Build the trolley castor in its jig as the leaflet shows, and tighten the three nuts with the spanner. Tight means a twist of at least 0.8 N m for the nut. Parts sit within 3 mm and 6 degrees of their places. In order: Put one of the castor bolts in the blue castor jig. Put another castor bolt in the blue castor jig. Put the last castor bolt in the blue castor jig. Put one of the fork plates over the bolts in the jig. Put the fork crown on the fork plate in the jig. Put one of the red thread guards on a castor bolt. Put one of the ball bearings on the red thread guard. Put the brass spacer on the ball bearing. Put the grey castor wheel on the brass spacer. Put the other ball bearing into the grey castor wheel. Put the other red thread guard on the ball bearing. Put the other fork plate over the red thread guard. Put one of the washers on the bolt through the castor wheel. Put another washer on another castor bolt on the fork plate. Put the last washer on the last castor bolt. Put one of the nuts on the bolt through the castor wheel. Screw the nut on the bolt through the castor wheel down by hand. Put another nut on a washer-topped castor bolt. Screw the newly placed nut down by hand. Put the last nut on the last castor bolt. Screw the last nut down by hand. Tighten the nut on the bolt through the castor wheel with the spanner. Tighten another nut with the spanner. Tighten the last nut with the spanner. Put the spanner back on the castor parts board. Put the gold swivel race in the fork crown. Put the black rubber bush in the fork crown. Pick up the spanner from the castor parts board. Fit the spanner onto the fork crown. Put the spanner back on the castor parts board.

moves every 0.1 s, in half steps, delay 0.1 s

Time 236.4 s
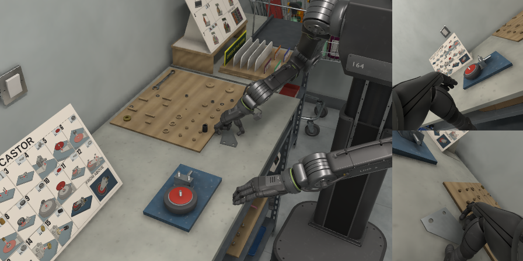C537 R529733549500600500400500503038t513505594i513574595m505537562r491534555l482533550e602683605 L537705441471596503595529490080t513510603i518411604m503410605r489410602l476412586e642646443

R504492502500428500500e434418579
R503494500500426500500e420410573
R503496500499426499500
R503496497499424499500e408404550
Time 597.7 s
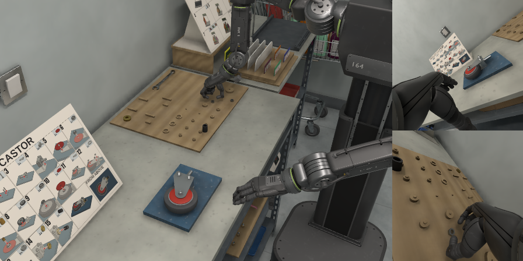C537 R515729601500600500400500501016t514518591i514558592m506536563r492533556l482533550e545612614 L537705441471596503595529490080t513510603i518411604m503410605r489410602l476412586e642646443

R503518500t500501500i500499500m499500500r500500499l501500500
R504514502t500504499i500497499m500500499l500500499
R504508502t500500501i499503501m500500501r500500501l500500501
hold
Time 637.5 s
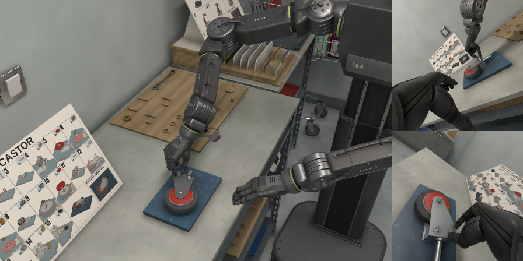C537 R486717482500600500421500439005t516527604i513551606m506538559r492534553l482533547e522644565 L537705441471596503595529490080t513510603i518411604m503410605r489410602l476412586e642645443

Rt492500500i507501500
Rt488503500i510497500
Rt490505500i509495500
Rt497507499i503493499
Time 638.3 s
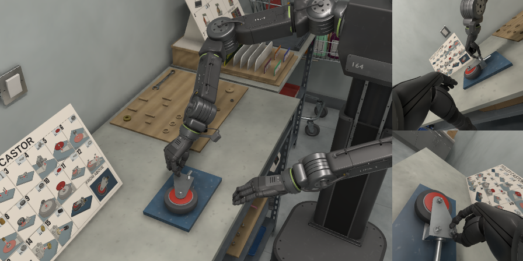C537 R486717482500600500421500439000t505532604i522545605m506538559r492534553l482533547e522644565 L537705441471596503595529490080t513510603i518411604m503410605r489410602l476412586e642645443

Rt512510497i496490495
Rt511511496i495488494
Rt511513495
Rt510514494i495487493
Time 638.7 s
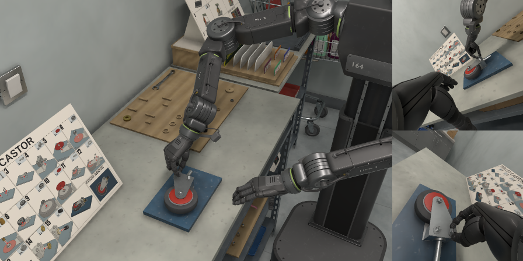C537 R486717482500600500421500439000t508530604i521546605m506538559r492534553l482533547e522644565 L537705441471596503595529490080t513510603i518411604m503410605r489410602l476412586e642645443

Rt510515494i495486493
hold
Ri503485494
Rt501501499i500501500
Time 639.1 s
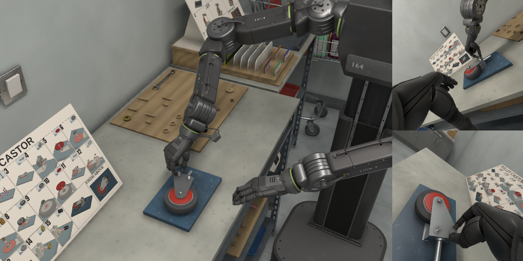C537 R486717482500600500421500439002t514528605i513548605m506538559r492534553l482534547e522644565 L537705441471596503595529490080t513510603i518411604m503410605r489410602l476412586e642645443

Rt499498499i499504500
Rt499496499i498505500
Rt498497500i500503500
Rt494499500i505501500
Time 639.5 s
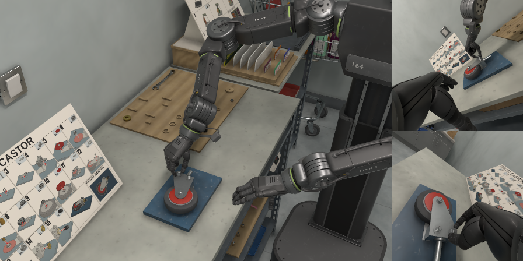C537 R486717482500600500421500439006t515526604i513552605m506538559r492534553l482534547e522644565 L537705441471596503595529490080t513510603i518411604m503410605r489410602l476412586e642645443

Rt490502500i510498500
Rt489505500i510495500
Rt494506500i506494500
Rt502509499i499491498
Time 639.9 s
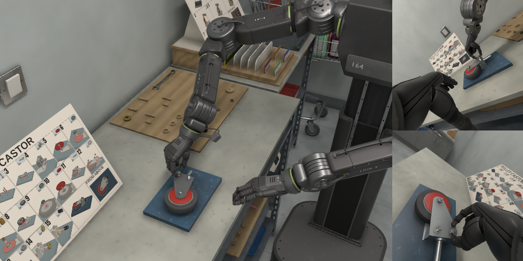C537 R486717482500600500421500439005t505526604i522551605m506538559r492534553l482534547e522644565 L537705441471596503595529490080t513510603i518411604m503410605r489410602l476412586e642645443

Rt509513497i494487495
Rt511514497i493486494
Rt512509498i495490496
hold
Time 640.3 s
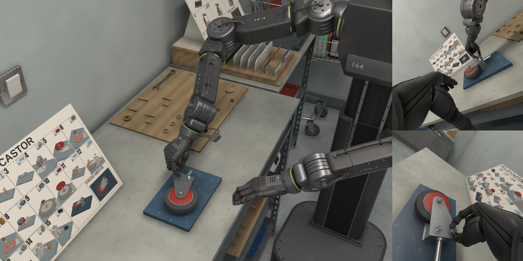C537 R486717482500600500421500439000t505532604i521545605m506538559r492534553l482534547e522644565 L537705441471596503595529490080t513510603i518411604m503410605r489410602l476412586e642645443

Rt512511496
R503500500t511513495i496488494
Rt511514494i496487493
Rt510515494
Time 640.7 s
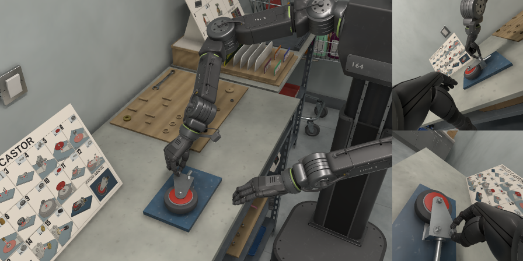C537 R486717482500600500421500439000t508530604i519547605m506538559r492534553l482534547e522644565 L537705441471596503595529490080t513510603i518411604m503410605r489410602l476412586e642645443

Rt509517493
Ri502485494
hold
Rt500499499i499502500
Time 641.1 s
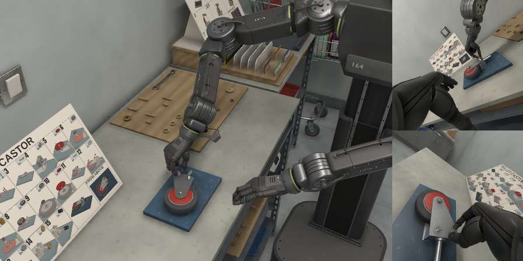C537 R486717482500600500421500439002t515528604i514548605m506538559r492534553l482534547e522644565 L537705441471596503595529490080t513510603i518411604m503410605r489410602l476412586e642645443

Rt499496500i499505500
Rt499496500
Rt496497500i503503500
Rt491500500i508500500
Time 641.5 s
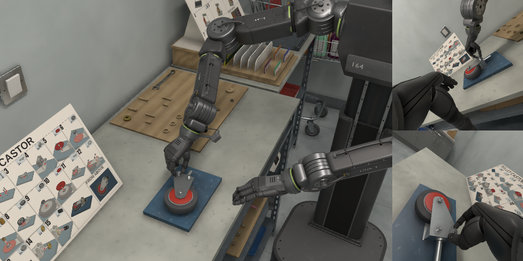C537 R486717482500600500421500439007t515525604i513552605m506538559r492534553l482534547e522644565 L537705441471596503595529490080t513510603i518411604m503410605r489410602l476412586e642645443

Rt488504500i510496500
Rt491506500i508494500
Rt499508499i502492499
Rt507512498i496488497
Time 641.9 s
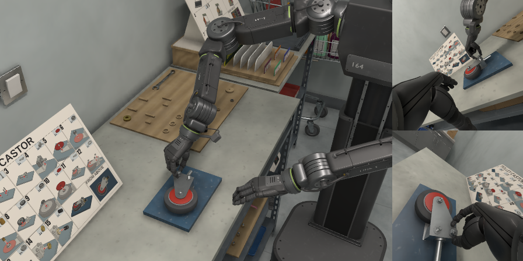C537 R486717482500600500421500439004t503527604i523550605m506538559r492534553l482534547e522644565 L537705441471596503595529490080t513510603i518411604m503410605r489410602l476412586e642645443

Rt511514496i493485494
Rt513509498i495490496
hold
Rt512510497i496489495
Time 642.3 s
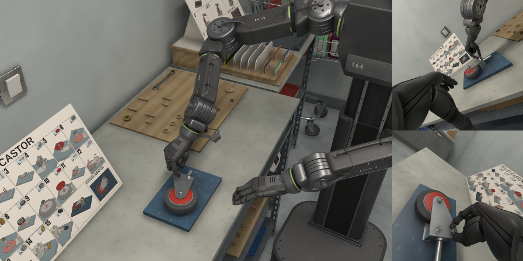C537 R486717482500600500421500439000t506532604i521545605m506538559r492534553l482534547e522644565 L537705441471596503595529490080t513510603i518411604m503410605r489410602l476412586e642645443

Rt511512496i495488494
Rt510513494i495487493
Rt510514494
Rt509516493
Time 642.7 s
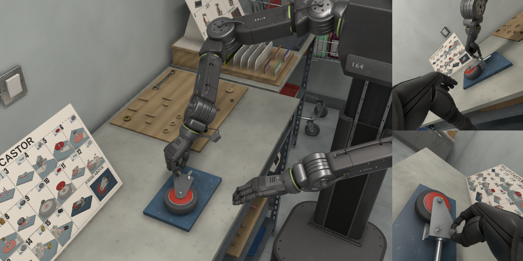C537 R486717482500600500421500439001t509529605i517547605m506538559r492534553l482534547e522644565 L537705441471596503595529490080t513510603i518411604m503410605r489410602l476412586e642645443

Rt508518493i501486494
hold
Rt502500499i499501500
Rt501497499i498504500
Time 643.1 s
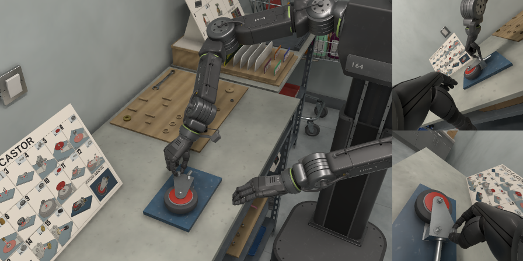C537 R486717482500600500421500439002t514528604i514548605m506538559r492534553l482534547e522644565 L537705441471596503595529490080t513510603i518411604m503410605r489410602l476412586e642645443

Rt501496500i499505500
Rt498497500i501503500
Rt493499500i506501500
Rt489503500i510498500
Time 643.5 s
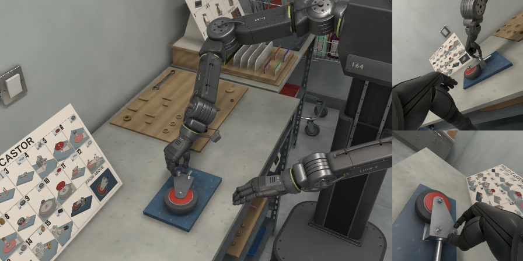C537 R486717482500600500421500439008t515524604i513553605m506538559r492534553l482534547e522644565 L537705441471596503595529490080t513510603i518411604m503410605r489410602l476412586e642645443

Rt489505500i510495500
Rt495507500i504494499
Rt504510499i497490498
Rt510514497i493486495
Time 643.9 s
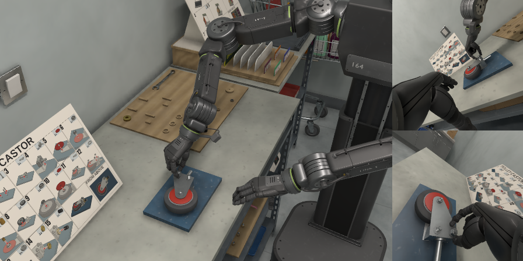C537 R486717482500600500421500439002t503528604i524549605m506538559r492534553l482534547e522644565 L537705441471596503595529490080t513510603i518411604m503410605r489410602l476412586e642645443

Rt511514496i494486494
Rt513509498i496490496
hold
Rt512510496i496489495
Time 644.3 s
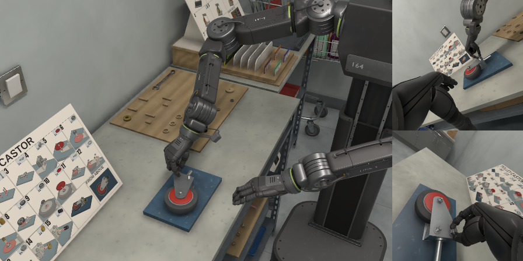C537 R486717482500600500421500439000t505532604i521545605m506538559r492534553l482534547e522644565 L537705441471596503595529490080t513510603i518411604m503410605r489410602l476412586e642645443

Rt511512495i496488494
Rt510514494i496487493
Rt509516493i498486493
hold
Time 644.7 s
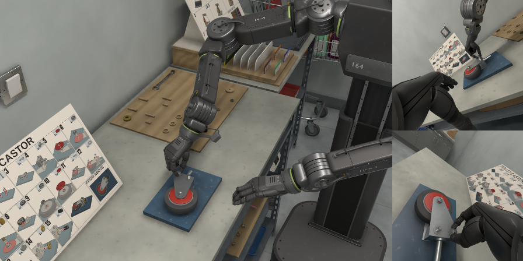C537 R486717482500600500421500439002t511528604i516547605m506538559r492534553l482534547e522644565 L537705441471596503595529490080t513510603i518411604m503410605r489410602l476412586e642645443

Rt505518493i502485494
hold
Rt501498499i499503500
Rt500496500i499505500
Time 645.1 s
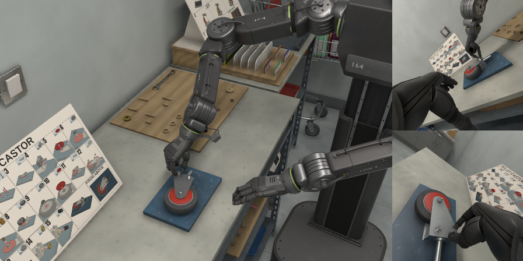C537 R486717482500600500421500439002t515528604i513548605m506538559r492534553l482534547e522644565 L537705441471596503595529490080t513510603i518411604m503410605r489410602l476412586e642645443

Rt499496500i500505500
Rt495498500i504503500
Rt490501500i509499500
Rt488504500i510496500
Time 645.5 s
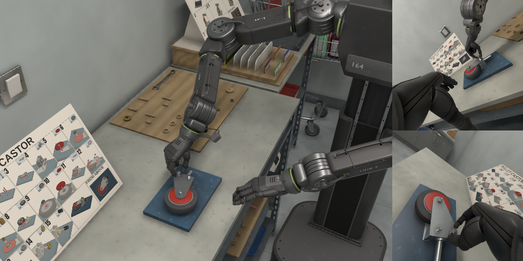C537 R486717482500600500421500439008t514524604i514553605m506538559r492534553l482534547e522644565 L537705441471596503595529490080t513510603i518411604m503410605r489410602l476412586e642645443

Rt492506500i507494500
Rt500509499i500492498
Rt509513498i495487496
Rt512514496i493485494
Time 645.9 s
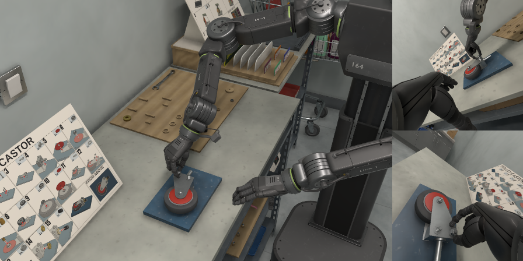C537 R486717482500600500421500439000t503530604i524547605m506538559r492534553l482534547e522644565 L537705441471596503595529490080t513510603i518411604m503410605r489410602l476412586e642645443

Rt512509498i495490496
Ri496490496
Rt512510497i498491496
hold
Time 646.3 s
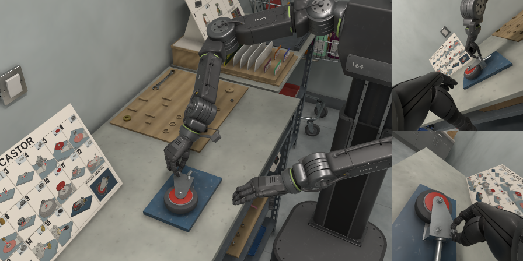C537 R486717482500600500421500439000t506530604i520546605m506538559r492534553l482534547e522644565 L537705441471596503595529490080t513510603i518411604m503410605r489410602l476412586e642645443

hold
Rt509512496i497488495
Rt509512496
hold
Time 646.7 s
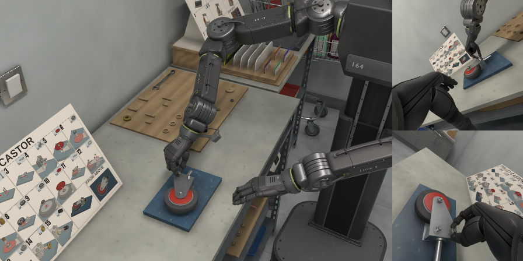C537 R486717482500600500421500439000t509530605i520547605m506538559r492534553l482534547e522644565 L537705441471596503595529490080t513510603i518411604m503410605r489410602l476412586e642645443

Rt508513495
Rt504514495
Rt499506497i500495497
Rt495498499i503503499
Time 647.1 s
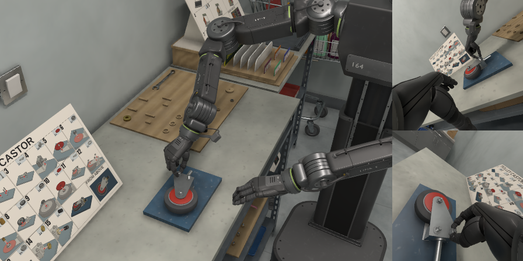C537 R486717482500600500421500439001t511529604i518548605m506538559r492534553l482534547e522644565 L537705441471596503595529490080t513510603i518411604m503410605r489410602l476412586e642645443

Rt496497500i502504500
Rt499497500i500504500
Rt504497500i497504500
Rt506498500i494503500
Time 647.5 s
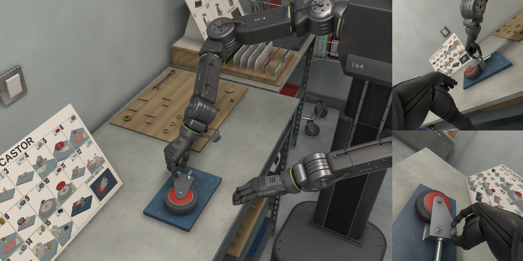C537 R486717482500600500421500439005t506526604i520551605m506538559r492534553l482534547e522644565 L537705441471596503595529490080t513510603i518411604m503410605r489410602l476412586e642645443

Rt501500500i499500500
Rt499500500i499500500m500500501
Rt502500501i497501501m500499504r500500502l500500501
hold
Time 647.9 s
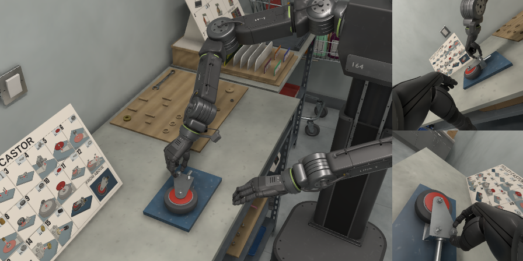C537 R486717482500600500421500439008t509525604i516553605m506537559r492534553l482533547e522644565 L537705441471596503595529490080t513510603i518411604m503410605r489410602l476412586e642645443

Rt503503500r500500502l500499503
Rt501506500i499495500
Ri500494500
Rt501500500i500493500
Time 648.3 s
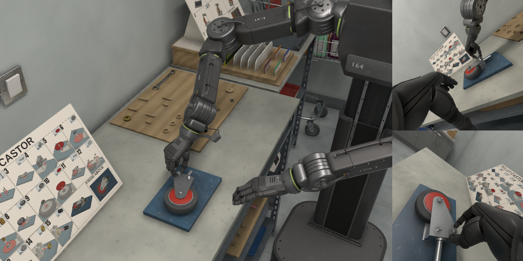C537 R486717482500600500421500439004t512527605i513552606m506537563r492534555l482533550e522644565 L537705441471596503595529490080t513510603i518411604m503410605r489410602l476412586e642645443

Rt501504499i501495499
Rt501511497i501491497m500500498r500500499l501501499
Rt502517494i503487494m500500497r500500497l501500498
Rt502518494i502486494l501500498
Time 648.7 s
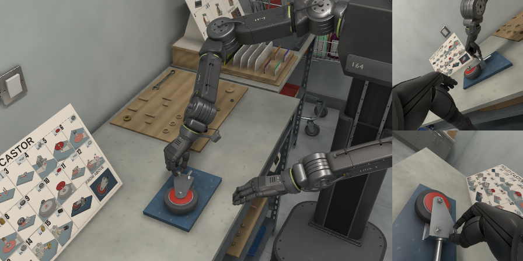C537 R486717482500600500421500439003t512528605i513549606m506537561r492534555l482533550e522644565 L537705441471596503595529490080t513510603i518411604m503410605r489410602l476412586e642645443

Ri502485494m500500497l501500498
Rr500500498l500500498
Rm500500497r500500498l500500498
Rr500500498l500500498
hold
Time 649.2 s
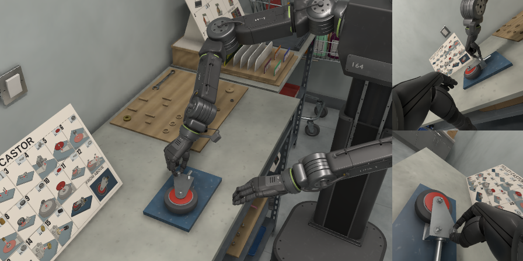C537 R486717482500600500421500439002t512529604i513550605m506537557r492534551l482533546e522644565 L537705441471596503595529490080t513510603i518411604m503410605r489410602l476412586e642645443

Rm500500497r500500498l500500498
hold
hold
Rt503516494m500501498r499501499l500501499
hold
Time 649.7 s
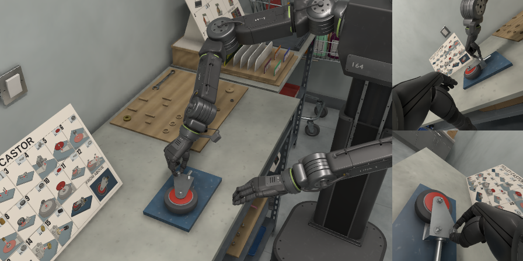C537 R486717482500600500421500439002t512529604i513550605m506537554r492534549l482533544e522644565 L537705441471596503595529490080t513510603i518411604m503410605r489410602l476412586e642645443

hold
hold
Rr500501499l500501499
hold
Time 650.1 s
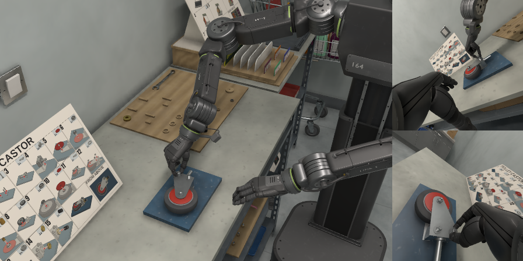C537 R486717482500600500421500439002t513529604i513550605m506538553r491535548l482534543e522644565 L537705441471596503595529490080t513510603i518411604m503410605r489410602l476412586e642645443

hold
Rt501513496i502487496m500500501r500500501l500500501
Rt500500499i500500499r500499502
Rt500495500i501505500m500500502r500499502l500499502
Rt497496500i503504500m500500502r500500502
Rt493499500i507501500m500500502r500500502l501499502
